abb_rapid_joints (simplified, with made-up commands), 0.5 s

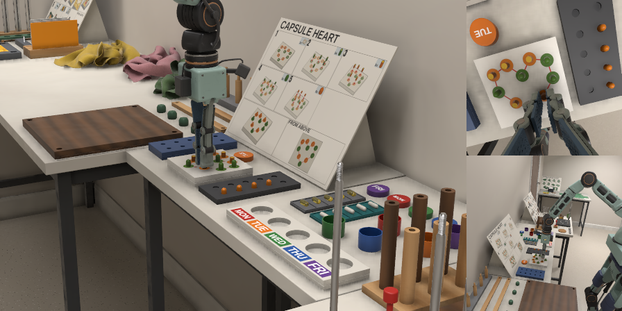R joints 22 53 17 99 -27 32 16, 534 -81 47, 1 -1 -100, -8 -100 0, 9. Torso joints 438. Base. Camera -197 -1340 535, 51 80 -32, 84 -54 0
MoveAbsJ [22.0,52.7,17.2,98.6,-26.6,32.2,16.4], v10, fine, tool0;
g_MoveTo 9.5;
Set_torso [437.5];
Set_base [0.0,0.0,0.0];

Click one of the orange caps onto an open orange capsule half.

MoveAbsJ [22.0,52.7,17.2,98.6,-26.5,32.4,16.2], v10, fine, tool0;
g_MoveTo 0.0;
Set_torso [436.7];
